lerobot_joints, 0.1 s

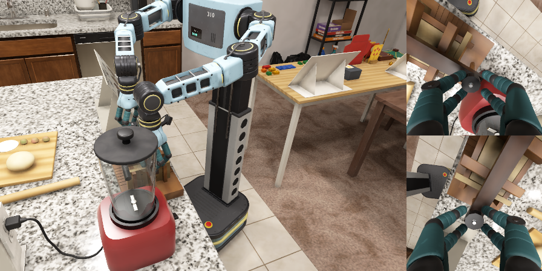R joints 82 -4 -94 52 -94 83 -131, 530 45 160, -1 0 -100, 99 12 -1, 24, tips 19 -20 132, 19 20 131, -19 20 131, -19 -21 131. L joints 83 29 -95 50 -89 80 122, 614 267 161, -1 0 -100, -19 98 0, 26, tips 19 21 131, 19 -22 131, -19 -20 131, -19 21 131. Torso joints 893. Base. Camera 1023 826 729, -62 -55 -56, -69 73 5
{"right_j1.pos": 81.6, "right_j2.pos": -3.6, "right_j3.pos": -93.9, "right_j4.pos": 52.3, "right_j5.pos": -94.3, "right_j6.pos": 82.5, "right_j7.pos": -130.6, "right_grip.pos": 21, "right_thumb_x.pos": 19.0, "right_thumb_y.pos": -19.6, "right_thumb_z.pos": 131.6, "right_index_x.pos": 18.6, "right_index_y.pos": 20.3, "right_index_z.pos": 131.3, "right_middle_x.pos": -18.6, "right_middle_y.pos": 20.1, "right_middle_z.pos": 131.2, "right_ring_x.pos": -18.6, "right_ring_y.pos": -20.6, "right_ring_z.pos": 130.8, "left_j1.pos": 83.3, "left_j2.pos": 29.2, "left_j3.pos": -94.7, "left_j4.pos": 49.8, "left_j5.pos": -89.4, "left_j6.pos": 80.3, "left_j7.pos": 121.6, "left_grip.pos": 23, "left_thumb_x.pos": 18.7, "left_thumb_y.pos": 20.5, "left_thumb_z.pos": 130.7, "left_index_x.pos": 18.6, "left_index_y.pos": -21.8, "left_index_z.pos": 130.9, "left_middle_x.pos": -18.6, "left_middle_y.pos": -20.3, "left_middle_z.pos": 131.0, "left_ring_x.pos": -18.6, "left_ring_y.pos": 20.5, "left_ring_z.pos": 130.9, "t1.pos": 893.0, "forward.pos": 0.0, "left.pos": 0.0, "turn_left.pos": 0.0}

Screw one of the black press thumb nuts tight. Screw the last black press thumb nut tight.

{"right_j1.pos": 81.7, "right_j2.pos": -3.8, "right_j3.pos": -94.1, "right_j4.pos": 52.0, "right_j5.pos": -94.2, "right_j6.pos": 82.6, "right_j7.pos": -141.3, "right_grip.pos": 12, "right_thumb_x.pos": 19.1, "right_thumb_y.pos": -13.6, "right_thumb_z.pos": 131.5, "right_index_x.pos": 18.6, "right_index_y.pos": 14.5, "right_index_z.pos": 131.3, "right_middle_x.pos": -18.6, "right_middle_y.pos": 15.1, "right_middle_z.pos": 131.2, "right_ring_x.pos": -18.6, "right_ring_y.pos": -16.8, "right_ring_z.pos": 131.3, "left_j1.pos": 83.9, "left_j2.pos": 29.1, "left_j3.pos": -95.9, "left_j4.pos": 49.4, "left_j5.pos": -88.1, "left_j6.pos": 80.0, "left_j7.pos": 130.6, "left_grip.pos": 17, "left_thumb_x.pos": 18.5, "left_thumb_y.pos": 13.8, "left_thumb_z.pos": 130.7, "left_index_x.pos": 18.6, "left_index_y.pos": -21.7, "left_index_z.pos": 131.3, "left_middle_x.pos": -18.6, "left_middle_y.pos": -15.3, "left_middle_z.pos": 131.0, "left_ring_x.pos": -18.6, "left_ring_y.pos": 15.6, "left_ring_z.pos": 130.9, "t1.pos": 893.0, "forward.pos": 0.0, "left.pos": 0.1, "turn_left.pos": 0.0}
